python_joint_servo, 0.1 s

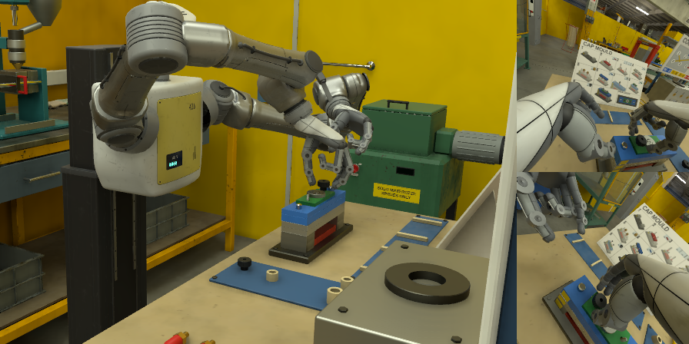R joints 115 66 -98 115 -96 57 -118, 553 -112 132, -1 -1 -100, 96 28 -2, 34, tips 14 26 134, 25 76 136, 7 76 135, -11 43 71. L joints 55 51 -26 118 -113 63 -94, 560 18 181, -1 -81 -58, -100 2 0, 30, tips 13 -18 134, 16 -83 135, 7 -47 80, -11 -43 71. Torso joints 567. Base. Camera 963 -1408 484, -39 89 -24, 91 41 3
right.servo_j([2.011, 1.155, -1.715, 2.006, -1.673, 0.987, -2.066])
right.gripper.move(0.034)
right.move_thumb(0.014, 0.026, 0.134)
right.move_index(0.025, 0.076, 0.136)
right.move_middle(0.007, 0.076, 0.135)
right.move_ring(-0.011, 0.043, 0.071)
left.servo_j([0.965, 0.888, -0.458, 2.060, -1.969, 1.105, -1.647])
left.gripper.move(0.030)
left.move_thumb(0.013, -0.018, 0.134)
left.move_index(0.016, -0.083, 0.135)
left.move_middle(0.007, -0.047, 0.080)
left.move_ring(-0.011, -0.043, 0.071)
torso.move(0.567)
base.move(0.000, 0.000, 0.000)

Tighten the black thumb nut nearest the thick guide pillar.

right.servo_j([1.976, 1.191, -1.697, 1.999, -1.633, 0.916, -2.222])
right.gripper.move(0.035)
left.servo_j([0.964, 0.889, -0.458, 2.060, -1.968, 1.105, -1.647])
left.move_thumb(0.013, -0.017, 0.134)
left.move_middle(0.007, -0.047, 0.079)
